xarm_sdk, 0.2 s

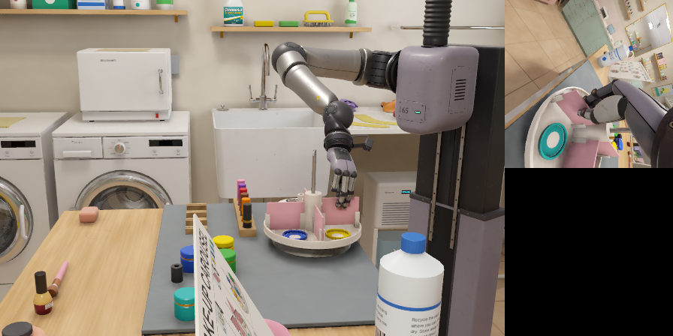R 469 110 104, 18 0 -98, 47 88 9, 0, tips 12 33 105, 20 45 106, 5 45 105, -8 35 49. Base. Camera 1294 948 486, -56 -79 -26, -82 58 1
arm.set_servo_cartesian([468.9, 110.4, 103.6, 174.9, 9.3, 150.8])
arm.set_gripper_position(0)
arm.move_thumb(12.3, 33.2, 104.7)
arm.move_index(19.9, 44.8, 105.7)
arm.move_middle(5.1, 44.9, 105.4)
arm.move_ring(-8.4, 35.1, 48.7)
base.move(0.0, 0.0, 0.0)

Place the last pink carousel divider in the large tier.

arm.set_servo_cartesian([468.8, 110.2, 96.0, 174.9, 9.4, 150.8])
arm.move_thumb(12.4, 41.3, 102.6)
arm.move_index(18.9, 39.9, 103.7)
arm.move_middle(5.1, 41.9, 104.4)
arm.move_ring(-8.4, 35.9, 47.9)
